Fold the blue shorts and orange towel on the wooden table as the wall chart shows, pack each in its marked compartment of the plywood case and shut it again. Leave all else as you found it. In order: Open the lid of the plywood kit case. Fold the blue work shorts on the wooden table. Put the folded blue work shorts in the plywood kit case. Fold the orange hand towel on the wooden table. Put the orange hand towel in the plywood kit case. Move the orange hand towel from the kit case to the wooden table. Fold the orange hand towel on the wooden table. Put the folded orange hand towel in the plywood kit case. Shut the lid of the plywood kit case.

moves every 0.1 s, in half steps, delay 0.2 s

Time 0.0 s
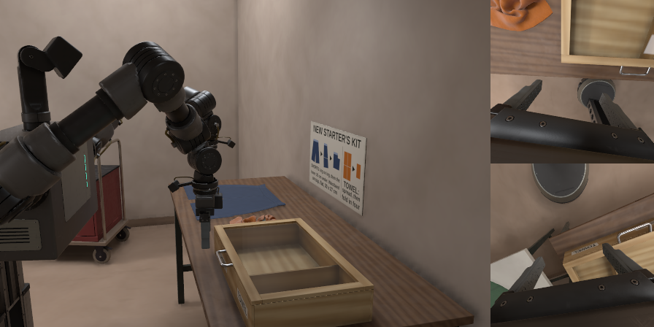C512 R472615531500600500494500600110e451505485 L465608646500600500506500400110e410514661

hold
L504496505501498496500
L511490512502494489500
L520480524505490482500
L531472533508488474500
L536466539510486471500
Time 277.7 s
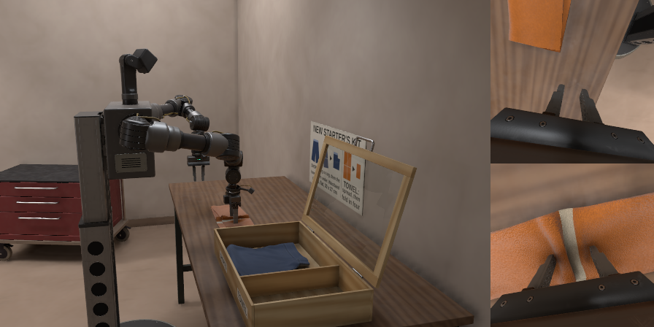C512 R485679745501600500523500403066e481582691 L439647806500600500403500477030e414555856

R499504497500500500490
R499504497500500500490
R501504498500500500490
R501504498500500500490
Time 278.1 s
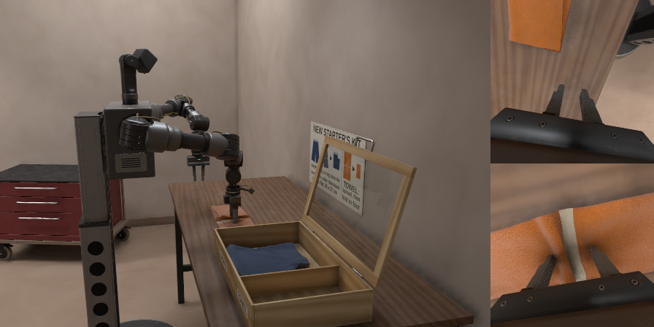C512 R485679745500600500524500403068e481582691 L439647806500600500403500477030e414555856

R500504500500500500490
R500504500500500500490
R500506500
R499506497
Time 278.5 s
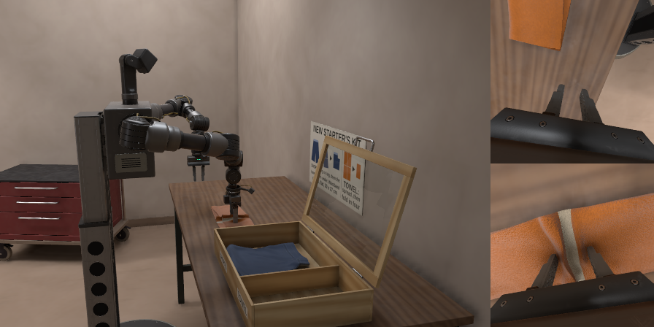C512 R485679745500600500524500403050e481582691 L439647806500600500403500477030e414555856

R499504497500500500490
R499504497500500500490
hold
R500504500
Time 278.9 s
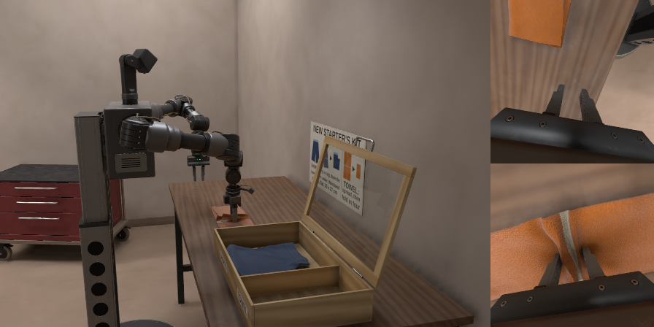C512 R485679745501600500524500403040e481582691 L439647806500600500403500477030e414555856

R500504500499500502490
R500504500499500502490
R500506500500500500494
R501506498500500500503
hold
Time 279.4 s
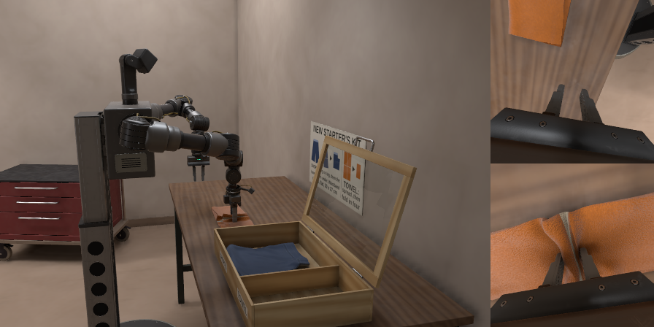C512 R485679745500600500524500403031e481582691 L439647806500600500403500477030e414555856

R501506498500500500490
R501504498500500500490
R501504498500502500490
hold
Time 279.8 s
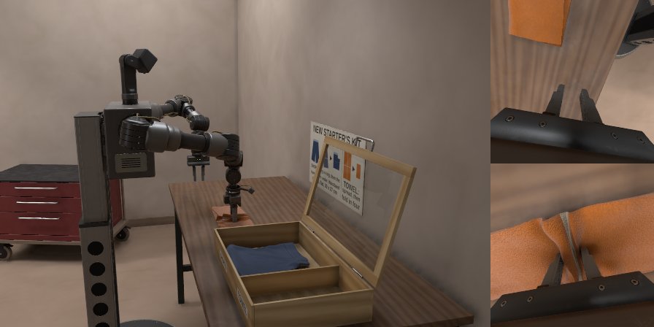C512 R485679745500600500524500403025e481582691 L439647806500600500403500477030e414555856

hold
hold
R500504500500500500490
R500506500500500500490
hold
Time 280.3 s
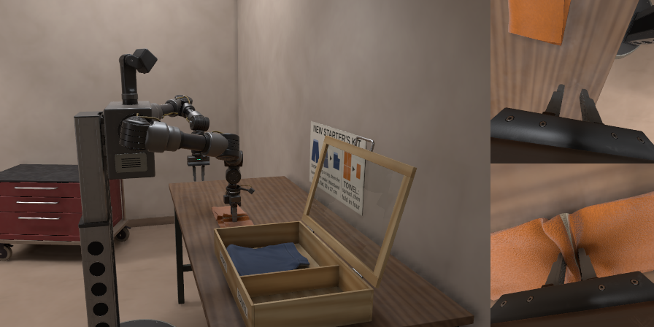C512 R485679745500600500523500403025e481582691 L439647806500600500403500477030e414555856

hold
R501506498500500500491
R501504498
hold
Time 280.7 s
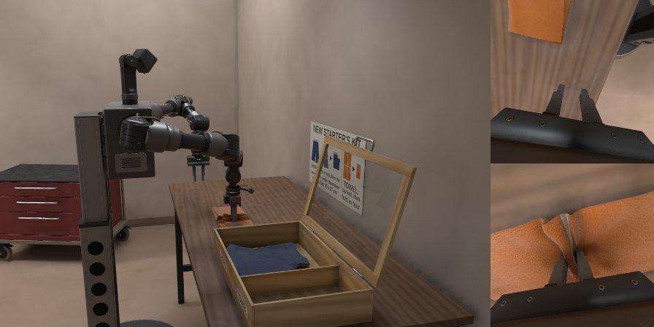C512 R485679745501600500523500403016e481582691 L439647806500600500403500477030e414555856

hold
R499504497502500501492
hold
R501506498
hold
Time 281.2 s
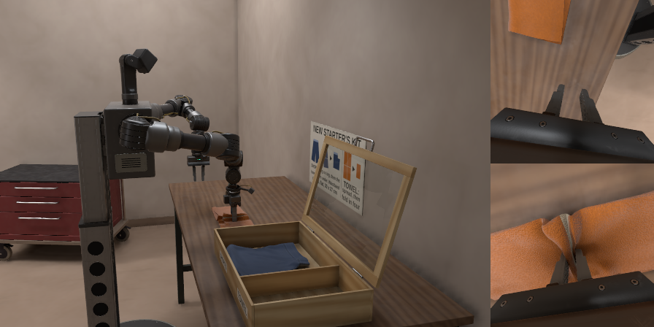C512 R485679745501600500523500403015e481582691 L439647806500600500403500477030e414555856

R500504500
hold
R500506500
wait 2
R501500498
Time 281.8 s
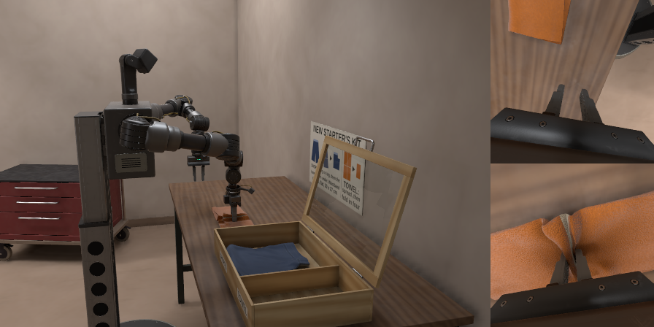C512 R485679745500600500523500403015e481582691 L439647806500600500403500477030e414555856

R501494498
R500484500
R498474499
R498462499
R498456499
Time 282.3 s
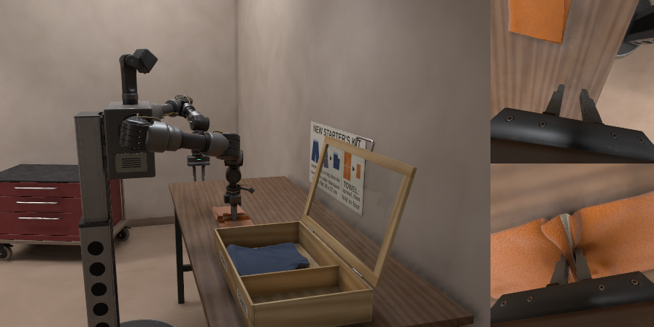C512 R485678745500600500523500403014e481581691 L439647806500600500403500477030e414555856

R502450501
R500450500
R500448500e508454498
R500450500e507452497
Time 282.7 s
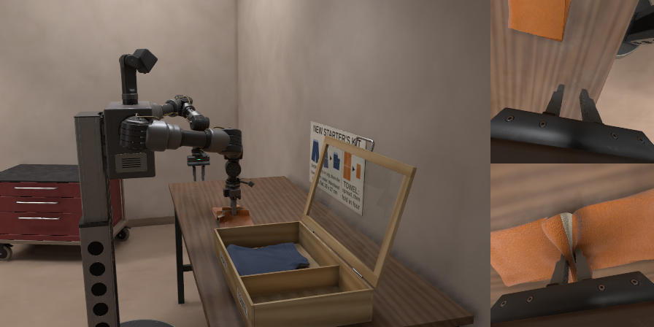C512 R485669745500600500523500403014e483576689 L439647806500600500403500477030e414554856

R500458500e504456501
R498470499e503466499
hold
hold
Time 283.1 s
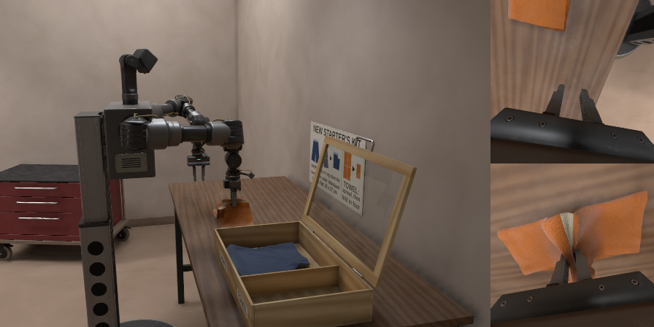C512 R485660745500600500523500403014e485567689 L439647806500600500403500477030e414555856

R500500500
hold
R500498500
R500496500 L498496499
R500486500e500486500 L498486499e502480497
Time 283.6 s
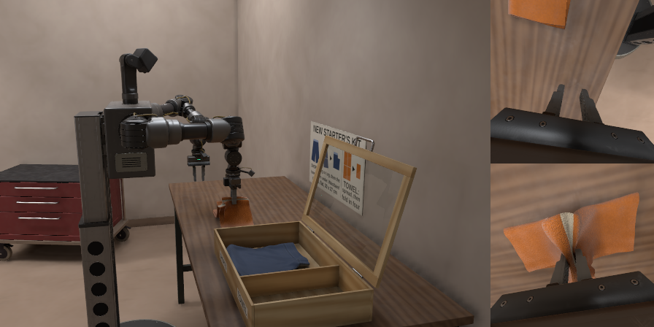C512 R485658745500600500523500403014e485564689 L439647806500600500403500477030e414554856

R500470500e500470500 L500470500e504466498
R500454500e500454500 L501454498e503452499
R498444499e500446500 L499444497e500446500
R498436499e501442498 L498436499e498442499
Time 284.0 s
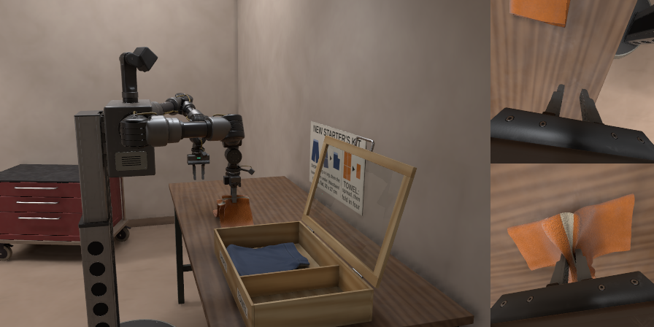C512 R485655745500600500523500403014e485561689 L439644806500600500403500477030e415551856

R498440499e501444498 L500440500e498444499
R500448500e500450500 L500448500e500450500
R500450500e500452500 L500450500e501450498
R500450500e500452500 L500450500e500450500
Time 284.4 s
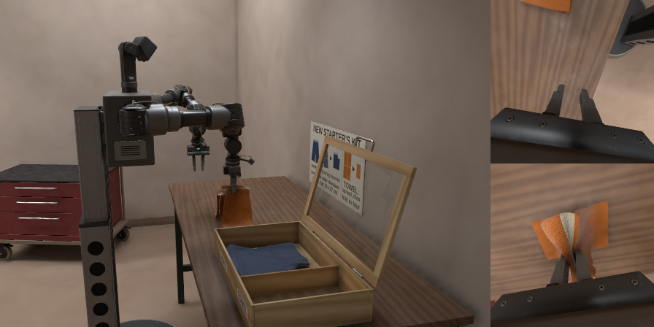C512 R485643745500600500523500403014e485550689 L439632806500600500403500477030e414540856

R501452498e500452500 L500452500e500452500
R500456500e500454500 L500456500e503456499
R500468500e499464502 L500470500e504464498
L500484500e505478496
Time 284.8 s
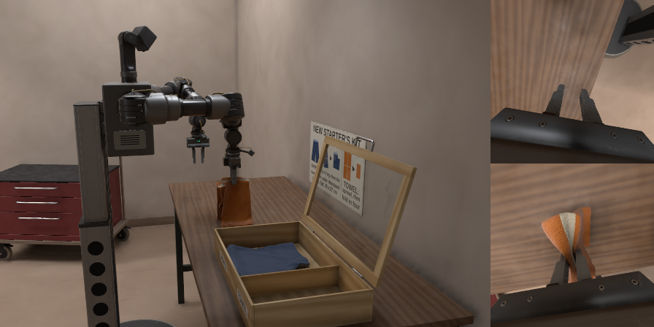C512 R485633745500600500523500403014e485540689 L439622806500600500403500477030e414530856

Le501494498
hold
hold
hold
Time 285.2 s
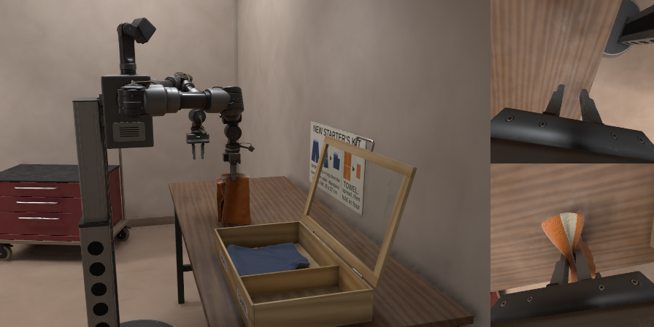C512 R485630745500600500523500403014e485536689 L439618806500600500403500477030e415525856

hold
R498498499 L498500499
R498490499500496500500
R501476498500490500500
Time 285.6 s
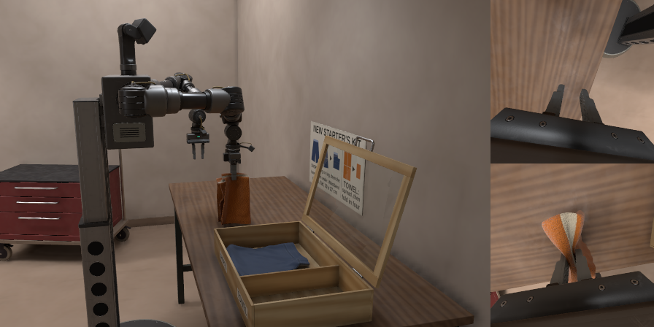C512 R485629745500600500523500403014e485536689 L439618806500600500403500477030e415525856

R502462497500484500500
R503450492500476500500
R504446488500470500500
R506450485499466502500
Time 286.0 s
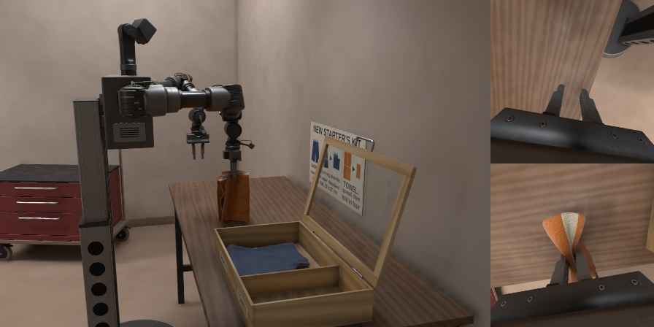C512 R485624744500600500530500405014e485530688 L439618806500600500403500477030e415525856

R507460483499466502500
R509468480500466500500
R510476475502466501500
R511480474502464501500
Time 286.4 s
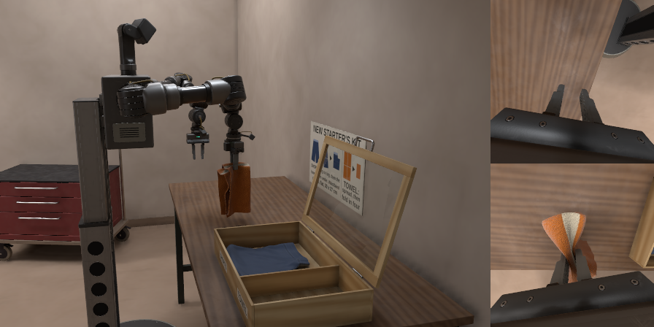C512 R486616742500600500548500412014e486524685 L439618806500600500403500477030e415525856

R513482475500466500500
R513480475500466500500
R513480475500466500500
R511482474500464500500
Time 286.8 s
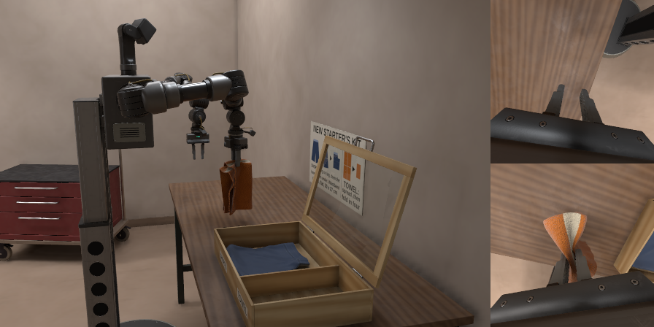C512 R489611737500600500567500426014e488520680 L439618806500600500403500477030e414525856

R511482474498464499500
R511482474499466502500
R513480475500466500500
R513480475500466500500
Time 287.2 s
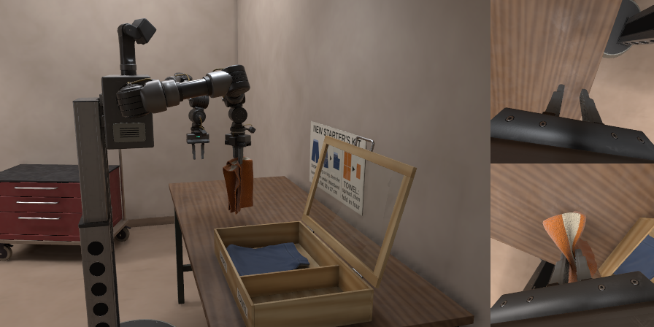C512 R491608732500600500583500444014e489515675 L439618806500600500403500477030e414525856

R513480475500464500500
R513480475500464500500
R511482474500466500500
R511482474500466500500
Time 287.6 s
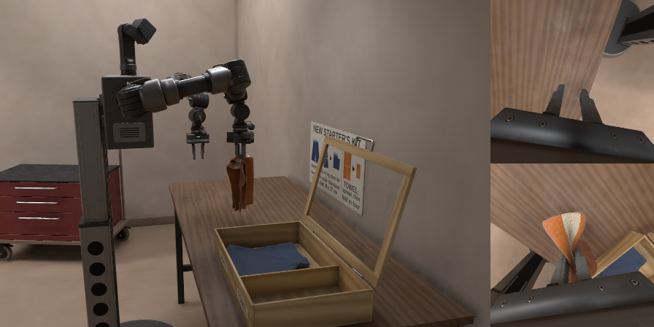C512 R494604727500600500594500465014e490511670 L439618806500600500403500477030e415525856

R513482475500466500500e496472481
R513480475500464500500
R513480475500466500500
R510480475500466500500
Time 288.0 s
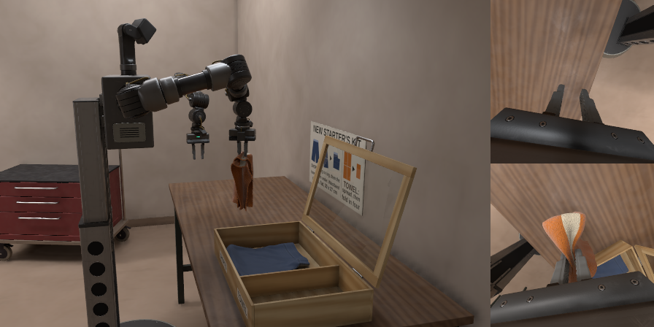C512 R496601722500600500599500488014e490506666 L439618806500600500403500477030e414525856

R511482474500466500500
R511482474500464500500
R513480475500466500500
R513480475500466500500
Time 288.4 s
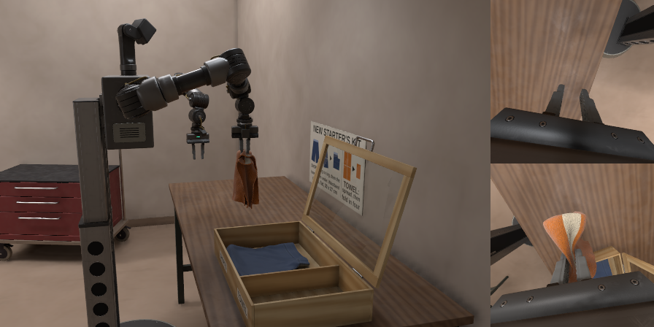C512 R499597717500600500599500511014e489501661 L439618806500600500403500477030e414525856

R510484478500468500500
R508486481500474500500
R505492489500484500500
R502496494
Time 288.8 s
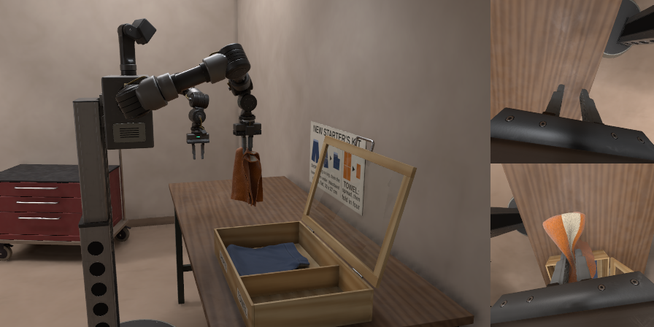C512 R501593712500600500594500534013e488498657 L439618806500600500403500477030e414525856

hold
R500498500
R500498500500498500500
hold
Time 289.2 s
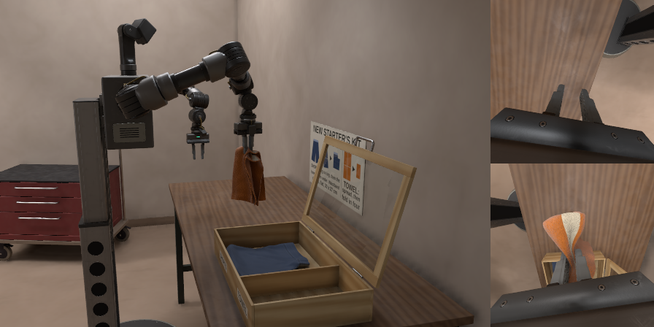C512 R502592710500600500592500540013e488497655 L439618806500600500403500477030e414525856

hold
hold
hold
hold
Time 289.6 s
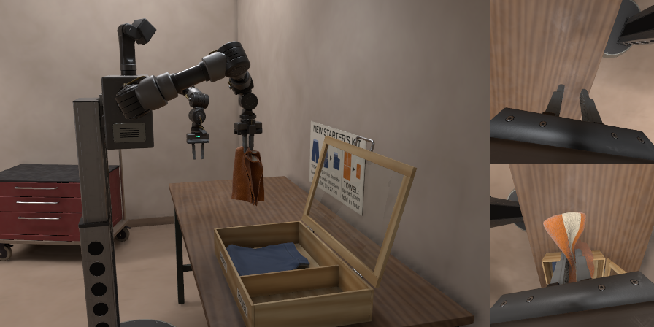C512 R502592710500600500591500540013e488497655 L439618806500600500403500477030e414525856

hold
hold
hold
hold
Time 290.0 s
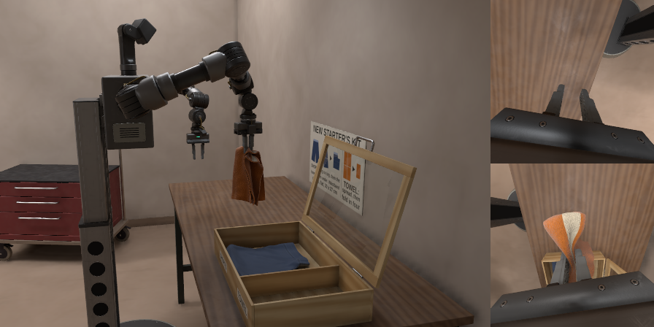C512 R502592710500600500592500540013e488497655 L439618806500600500403500477030e414525856

hold
hold
hold
hold
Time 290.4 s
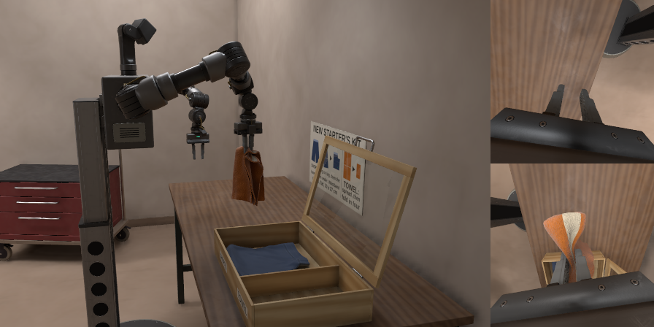C512 R502592710500600500592500540013e488497655 L439618806500600500403500477030e414525856

hold
hold
hold
hold
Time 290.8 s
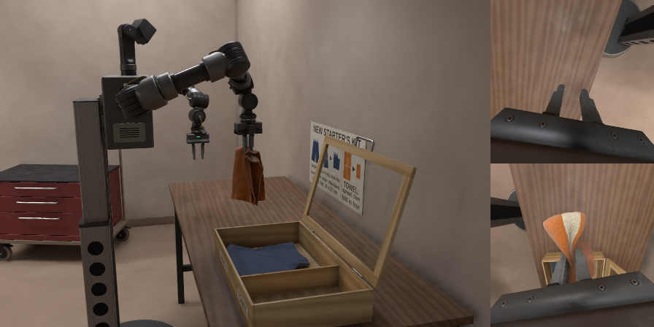C512 R502592710500600500592500540013e488497655 L439618806500600500403500477030e414525856

hold
hold
hold
hold
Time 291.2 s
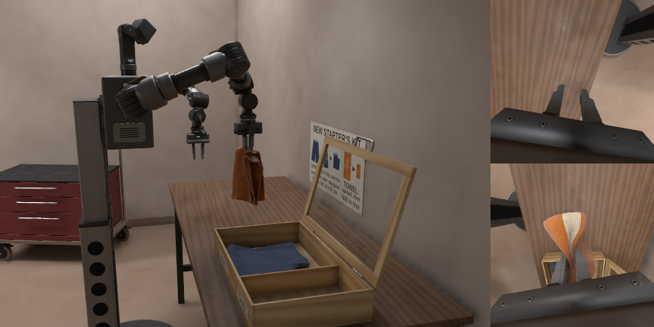C512 R502592710500600500592500540013e488497655 L439618806500600500403500477030e414525856

hold
hold
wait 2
B500500496
B499500489
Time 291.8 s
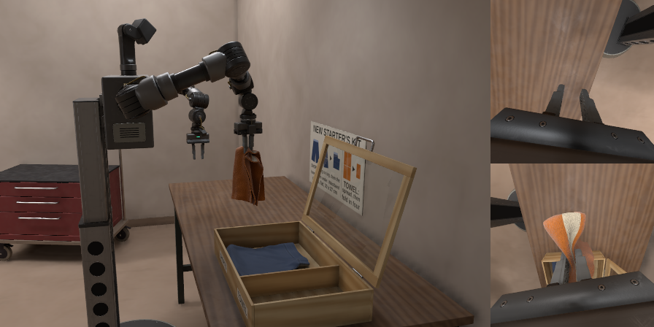C512 R502592710500600500592500540013e488497655 L439618806500600500403500477030e414525856

B499500482
B499500476
L501498496 B498500470
B498500463
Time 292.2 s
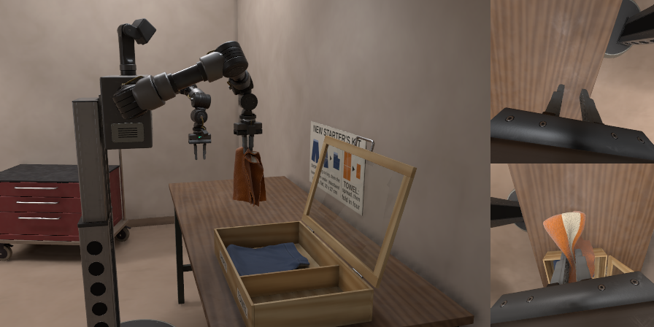C512 R502592704500600500593500536013e485497650 L443618803500600500402500482030e421525853

R499500497 B498500458
R499498497500502500500 B497500452
L501500498 B497500447
B497500441
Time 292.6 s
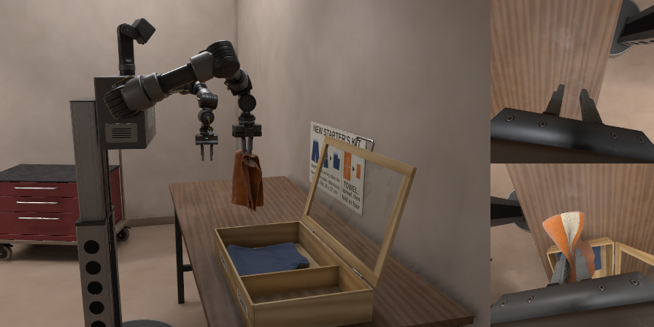C512 R500592690500600500596500527013e480497640 L453618794500600500400500492030e434525848

R499500497500502500500 B497500437
B496500432
B496500428
B496500425
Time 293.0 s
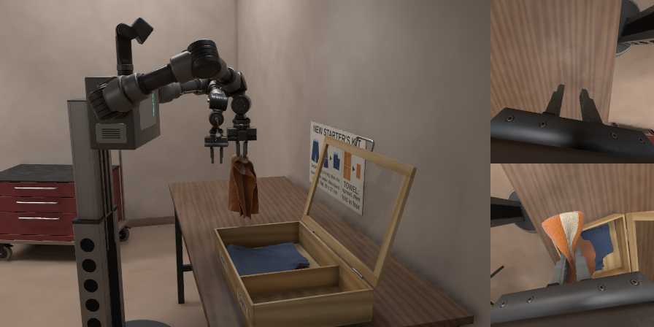C512 R494592666500600500600500508013e465497621 L466618777500600500401500510030e456525835

L498498499 B496500423
R498498499 B496501420
B496501416
R498498499500502500500 B496501415
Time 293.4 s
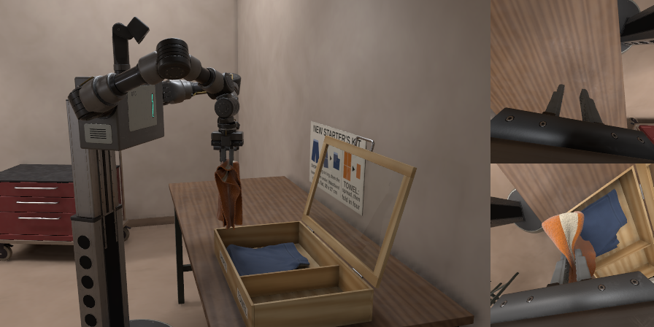C512 R481592639500600500599500486013e443497602 L478618754500600500405500532030e481525812

R498500499 B495501414
L498500499 B495501414
B496501415
B496501414
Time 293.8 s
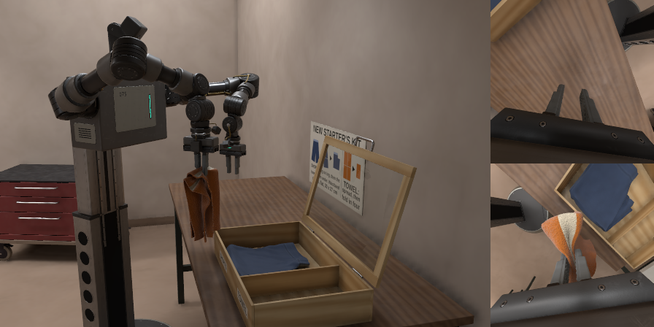C512 R459592613500600500592500461013e413497586 L485618724500600500417500555030e503525780

B496501414
B496501417
B496501418
B496501421
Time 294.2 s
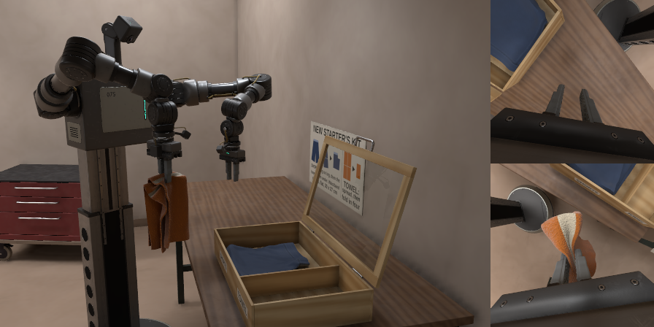C512 R431592593500600500579500439013e380497579 L485618694500600500433500574030e516525744

L499498502 B496501425
B496501428
R501498503 B497501432
B497501436
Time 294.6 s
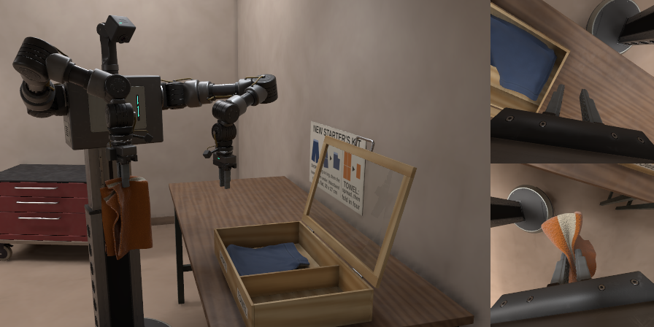C512 R398592581500600500561500421013e341497581 L476618664500600500455500589030e519525700

B497501442
B497501446
B498501452
R502498501 L501500503 B498501457
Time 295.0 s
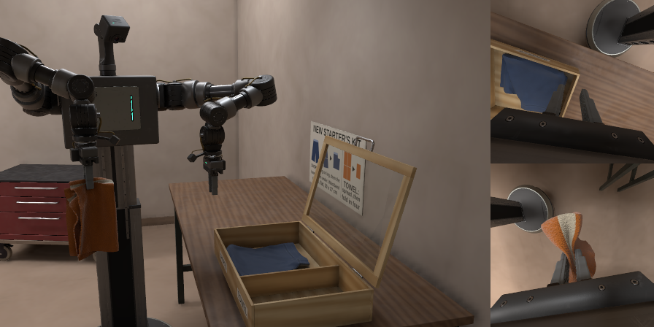C512 R377592578500600500547500412013e323497586 L467618648500600500469500595030e516525679

B499501463
B499501469
L502500501 B499501476
R502500501 B499501482
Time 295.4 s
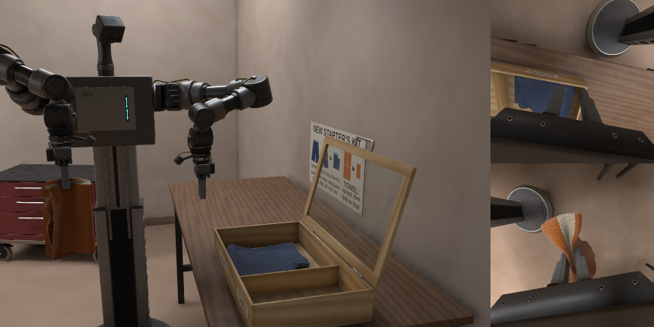C512 R361592578500600500536500407013e308497593 L459618636500600500481500598030e510525660

R503500502 L502500504 B500501489
hold
L502500501 B505501499
B513501500
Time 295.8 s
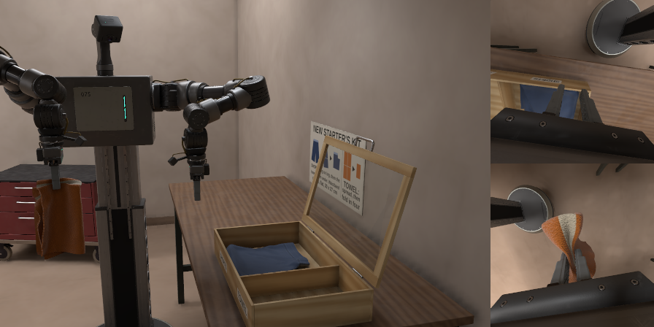C512 R355592578500600500532500405013e301497597 L455618633500600500486500599030e507525653

B522501497
B531500492
B539500489
B546500490
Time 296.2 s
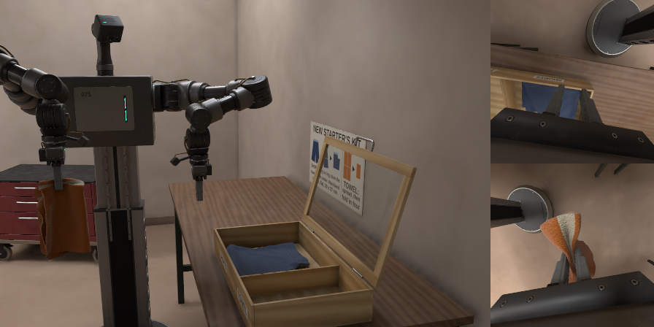C512 R358592573500600500534500406013e304497591 L458618629500600499484501599030e509525650

R498500496 B554499490
B558499490
B562498492
B566498493
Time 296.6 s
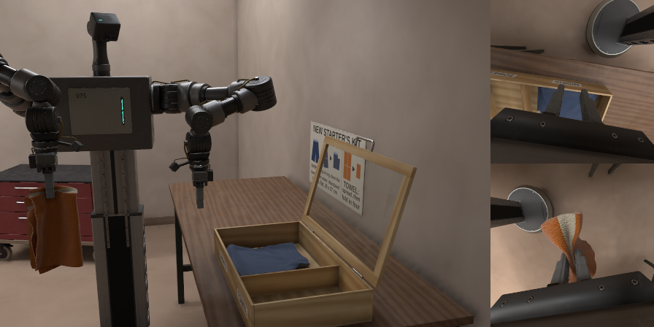C512 R360592551500600500533500406013e307497572 L460618607500600500485500599030e512525631

B569498495
B570498497
B568498498
B566498499
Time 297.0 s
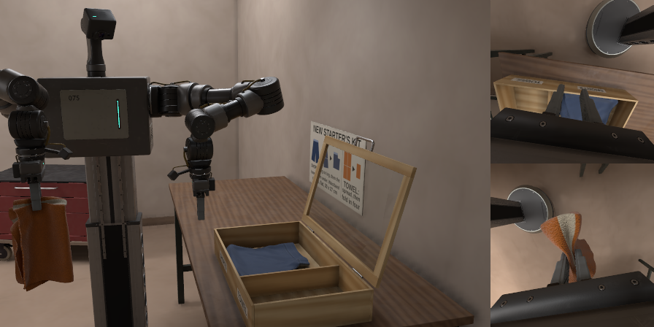C512 R363592523500600500532500405013e309497545 L464618578500600500485500599030e515525602

B563498501
B558498501
B553498503
B548499504
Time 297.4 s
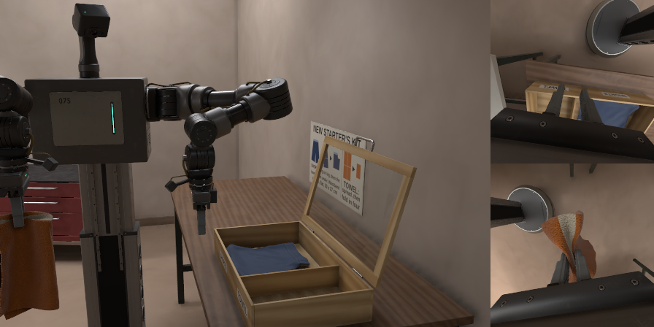C512 R366592495500600500531500405013e312497517 L467618549500600500486500599030e518525572

B539499504
B531499502
B522499502
B514499503
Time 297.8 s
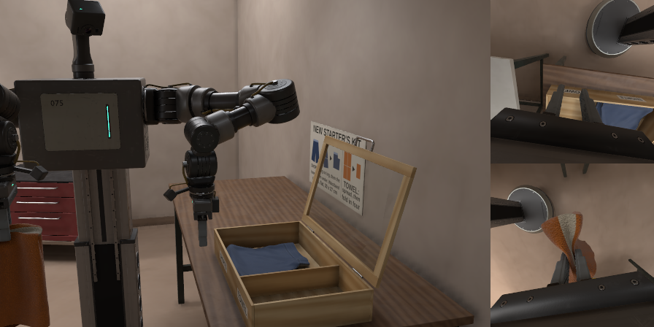C512 R369593476500600501532501405013e315497497 L470618530500600500486500599030e521525552

hold
B501499504
B500499510
B501499517
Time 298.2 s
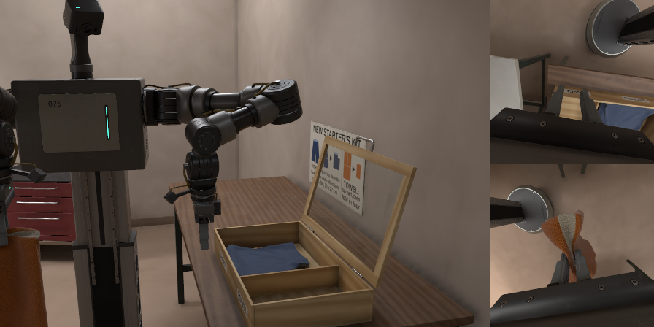C512 R371592471500600500532500405013e317497490 L471618526500600500485500599030e522525547

B501499525
R504500498500500500500 L503502499 B502499533
B502499541
L502500504500498500500 B502499547
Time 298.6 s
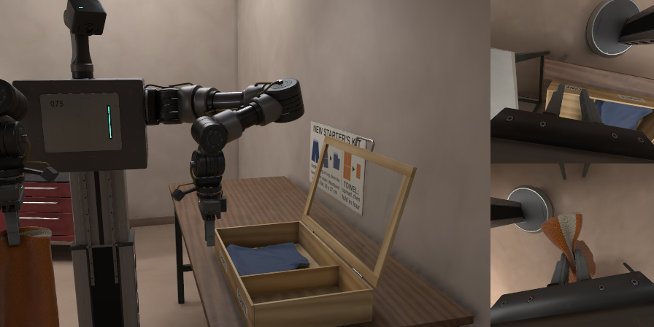C512 R378592471500600500538500407013e322497487 L475618532500600500479500598030e525525553

B503499553
R501500503500498500500 L501498503 B503499559
B503499564
B504499570
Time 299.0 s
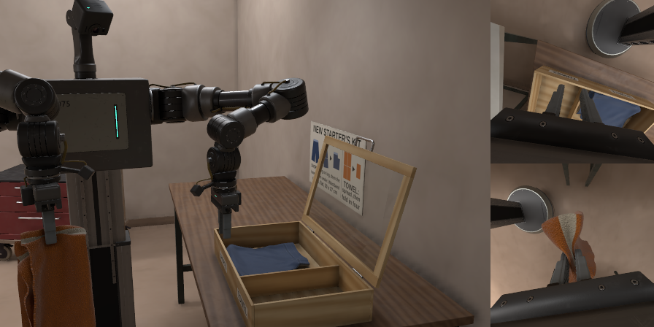C512 R398592472500600500550500414013e339497480 L485618546500600500465500594030e531525573

R502498501500498500500 B505499574
B505499577
R501498503 L501500503 B504499581
B505499583
